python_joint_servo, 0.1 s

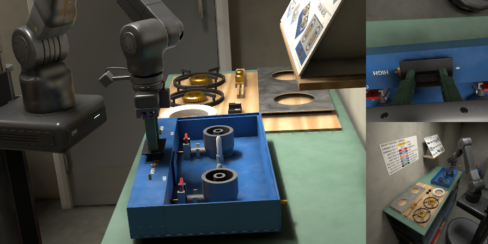R joints 25 45 84 0 52 -43, 503 -277 933, 0 0 -100, -32 95 0, 35. Torso joints 499. Base. Camera 1037 -1394 1416, -36 87 -34, 93 35 -8
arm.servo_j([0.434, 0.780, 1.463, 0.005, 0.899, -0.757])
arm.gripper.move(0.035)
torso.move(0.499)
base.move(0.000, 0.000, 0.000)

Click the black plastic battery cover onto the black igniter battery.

arm.servo_j([0.431, 0.778, 1.465, 0.005, 0.898, -0.754])
arm.gripper.move(0.025)
